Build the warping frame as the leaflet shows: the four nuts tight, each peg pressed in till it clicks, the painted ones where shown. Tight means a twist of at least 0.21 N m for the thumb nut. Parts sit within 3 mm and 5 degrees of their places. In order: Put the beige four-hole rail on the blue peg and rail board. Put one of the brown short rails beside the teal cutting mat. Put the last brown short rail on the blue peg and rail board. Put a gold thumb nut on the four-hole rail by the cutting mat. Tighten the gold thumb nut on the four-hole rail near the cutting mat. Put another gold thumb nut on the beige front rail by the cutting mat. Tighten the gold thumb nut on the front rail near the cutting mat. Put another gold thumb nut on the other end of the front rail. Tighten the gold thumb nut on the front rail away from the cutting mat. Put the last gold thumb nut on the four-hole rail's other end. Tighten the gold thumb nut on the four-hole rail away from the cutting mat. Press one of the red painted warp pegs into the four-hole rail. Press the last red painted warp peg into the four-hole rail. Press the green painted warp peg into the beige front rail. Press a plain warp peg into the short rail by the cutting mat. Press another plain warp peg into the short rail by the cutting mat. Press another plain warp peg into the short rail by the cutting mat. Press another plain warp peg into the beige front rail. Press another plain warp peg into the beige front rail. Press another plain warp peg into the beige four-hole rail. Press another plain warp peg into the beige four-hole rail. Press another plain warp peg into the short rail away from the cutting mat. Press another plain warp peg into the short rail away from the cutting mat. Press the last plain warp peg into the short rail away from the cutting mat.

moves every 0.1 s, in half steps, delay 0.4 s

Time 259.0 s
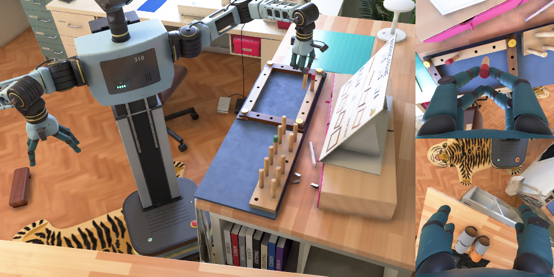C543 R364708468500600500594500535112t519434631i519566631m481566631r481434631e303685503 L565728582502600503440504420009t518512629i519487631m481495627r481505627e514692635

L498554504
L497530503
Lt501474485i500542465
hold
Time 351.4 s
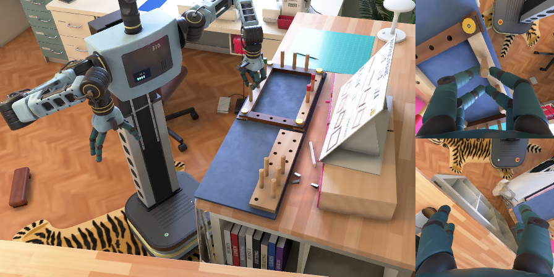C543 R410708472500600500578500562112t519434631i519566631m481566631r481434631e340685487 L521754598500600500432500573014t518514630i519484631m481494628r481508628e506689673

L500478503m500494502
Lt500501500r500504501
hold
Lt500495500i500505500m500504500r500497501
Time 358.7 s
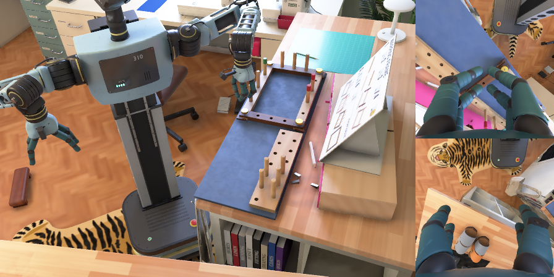C543 R363708469500600500594500535112t519434631i519566631m481566631r481434631e302685504 L509736554499600500457499590007t518512631i519488631m481488631r481512631e518689630

L565508378497486497500t500502500i500498500m500497500r500503500
L565488376497488497500
L564478374497488497500t500502500i500498500m500498500r500502500
L563472373497488497500e506538364
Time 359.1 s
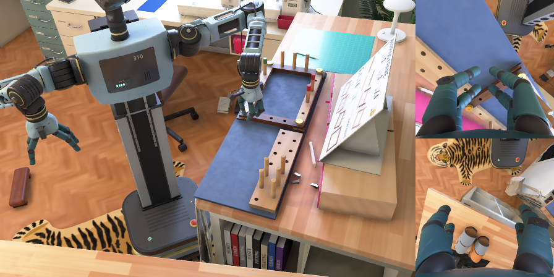C543 R363708469500600500594500535112t519434631i519566631m481566631r481434631e302685504 L516751545499600501453499588014t518515631i519485631m481485631r481515631e523693620

L563472373499490499500t500502500i500498500m500498500r500502500e496524363
L561476380499490499500
L555480391497492497500t500502500i500498500m500498500r500502500
L542490413499492496500t500501500
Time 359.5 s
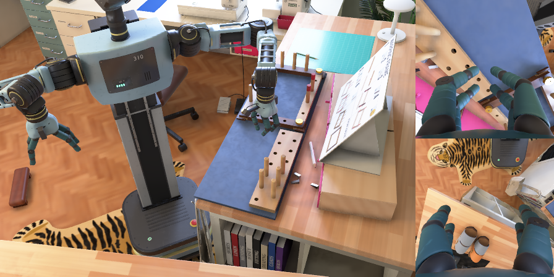C543 R364708469500600500594500535112t519434631i519566631m481566631r481434631e302685504 L527751525499600501447499585018t518517631i519483631m481483631r481518631e528703601

L531498436499492496500
L519502464
hold
L503502494
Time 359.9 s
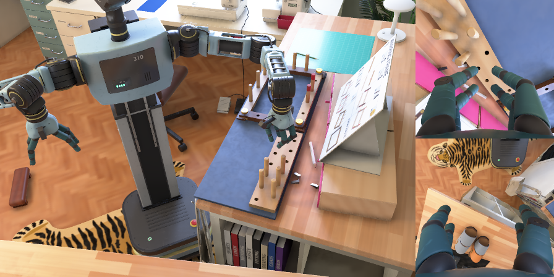C543 R364708469500600500594500535112t519434631i519566631m481566631r481434631e302685504 L537747506498600501442498581022t518519631i519481631m481481631r481519631e527706580

hold
hold
hold
L499500501
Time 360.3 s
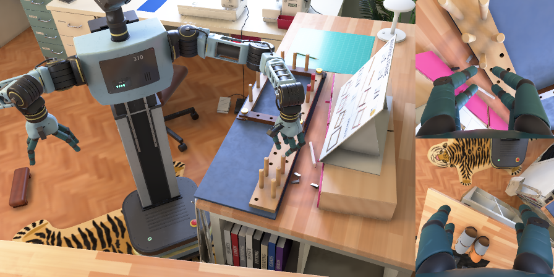C543 R363708469500600500594500535112t519434631i519566631m481566631r481434631e302685504 L541747497500600501439499579024t518520631i519480631m481480631r481520631e525706571

hold
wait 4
L499500501
hold
hold
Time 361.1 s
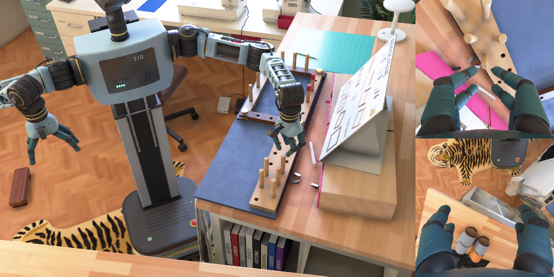C543 R363708469500600500594500535112t519434631i519566631m481566631r481434631e302685504 L541747497500600500439500579024t518520631i519480631m481480631r481520631e525707571

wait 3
L500512503
L500524503499500501500
L500534503
L500538503
L500536503
L500530503t500495500i500505500m500504500r500495500
L499520501
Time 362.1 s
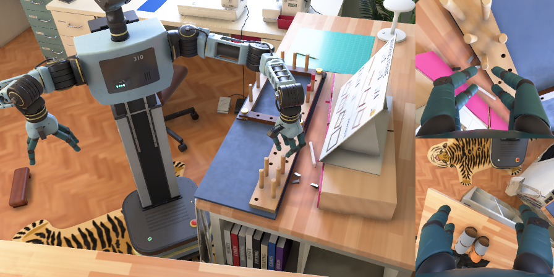C543 R363708469500600500594500535112t519434631i519566631m481566631r481434631e302685504 L541748497500600500439500579024t518520631i519480631m481480631r481520631e525707571

L497514503t500495500i500505500m500504500r500495500
Lt500495500i500505500m500504500r500495500
Li500505500m500504500r500495500
L500496503t500501500i500501500m500504500
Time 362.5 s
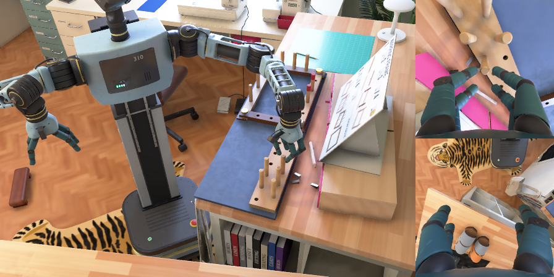C543 R363708469500600500594500535112t519434631i519566631m481566631r481434631e302685504 L542754497500600500439500579022t518519631i519481631m481480631r481520631e525709572

L500490503t500494497i500510496m500508497r500492496
L500474503t500482491i500527486m500523488r500477487
L498462504499498499500t500473485i500537475m500533477r500467476
L500462521499490499500t500475486i500537475m500528480r500472480
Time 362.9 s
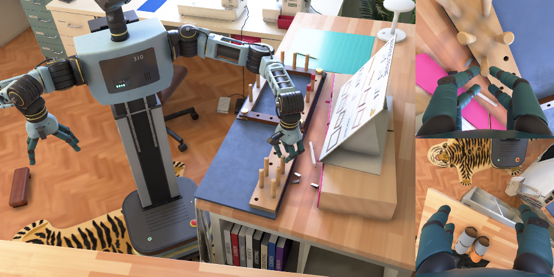C543 R363708469500600500594500535112t519434631i519566631m481566631r481434631e302685504 L541755497500600500439500579013t518514631i519485632m481485631r481513631e525709572

L505468541499480499500m500527481
L511480574500472500500i500538474
L514488601500470500500t500476486i500538473m500528480r500472480
L518494624500470500500
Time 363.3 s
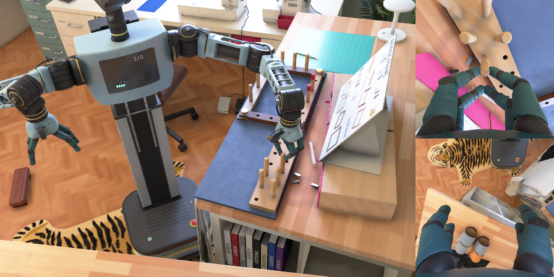C543 R364708469500600500594500535112t519434631i519566631m481566631r481434631e302685504 L542752497500600500439500579009t518512630i519487631m481494628r481504627e525708572

L519496637500472500500
L520500644501472501500
L519500648501470501500t500475486i500539472m500529479r500472479
L519500648501468501500
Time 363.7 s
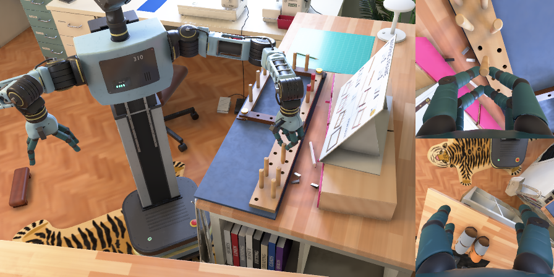C543 R363708469500600500594500535112t519434631i519566631m481566631r481434631e302685504 L543748506501600499429501571008t518511630i519487631m481494627r481504627e528706582

L519500648501464501500
L521502648500462500500
L521502648500462500500
L521502648500462500500e436448605
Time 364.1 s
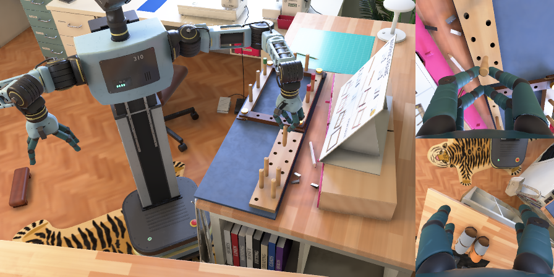C543 R364708469500600500594500535112t519434631i519566631m481566631r481434631e302685504 L546747528501600498419502559008t518511630i519487631m481494627r481504627e528701604

L520500647501462501500e432456595
L523500647501462501500e429466586
L527502646501462501500
L536502643501462499500
